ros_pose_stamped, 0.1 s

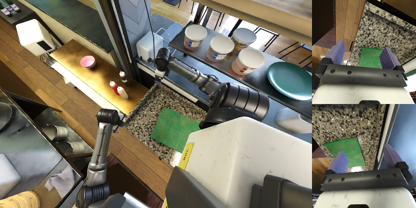R 346 -447 1206, 0 0 -100, 0 -100 0, 94. L 446 -57 1144, 0 0 -100, 0 -100 0, 94. Base. Camera 185 -50 1804, 17 -32 -93, -89 -46 0
right_pose: {position: {x: 0.3464, y: -0.4474, z: 1.2056}, orientation: {x: 1.000, y: 0.000, z: 0.000, w: 0.000}}
right_gripper: {position: 0.0940}
left_pose: {position: {x: 0.4464, y: -0.0573, z: 1.1441}, orientation: {x: 1.000, y: 0.000, z: 0.000, w: 0.000}}
left_gripper: {position: 0.0940}
base: {forward: 0.0000, left: 0.0000, turn_left: 0.000}

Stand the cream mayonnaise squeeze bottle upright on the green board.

right_pose: {position: {x: 0.3463, y: -0.4472, z: 1.2056}, orientation: {x: 1.000, y: 0.000, z: 0.000, w: 0.000}}
left_pose: {position: {x: 0.4464, y: -0.0572, z: 1.1440}, orientation: {x: 1.000, y: 0.000, z: 0.000, w: 0.000}}
base: {forward: 0.0000, left: 0.0000, turn_left: 0.110}
